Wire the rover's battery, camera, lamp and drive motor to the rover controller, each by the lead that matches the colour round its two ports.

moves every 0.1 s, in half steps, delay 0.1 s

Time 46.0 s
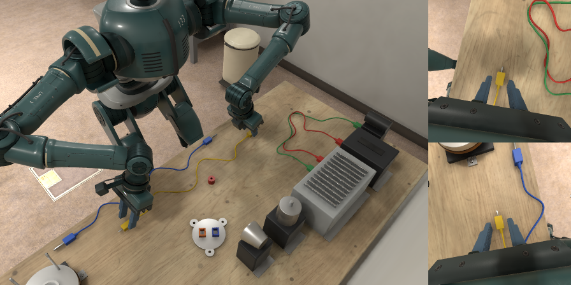C549 R447714363474593474430500571034e388644374 L538714450527593526569500428034e566631490

R494518496 L506518504
R497510497
L501504502
hold
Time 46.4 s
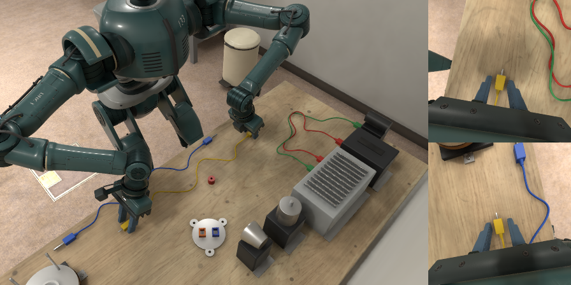C549 R446717363474593474430500571034e387645374 L539717451527593526569500428034e566634491

R500502500500500500466 L500500500500500500466
hold
hold
hold
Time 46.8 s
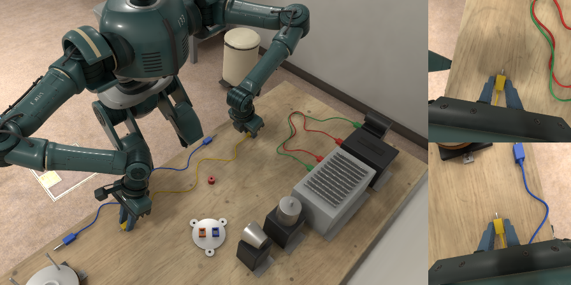C549 R446718363474593475430499571018e388645374 L539717451527593526569500428019e566634491

hold
hold
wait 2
R499486498 L500482500
R502466499500498500500 L501462497500504500500
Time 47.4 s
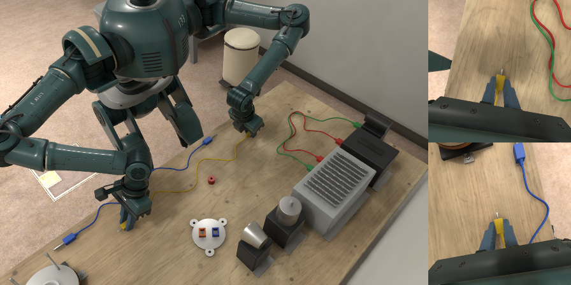C549 R446717363474593475430500571017e388645374 L539717451527593526569500428017e566634491

R513440500500488500500 L508438486500518500500
R526422497500476500500e504472499 L514420474500534500500e493448509
R542412493500462500500 L520416463500546500500
R555414493500452500500 L523424458500554500500
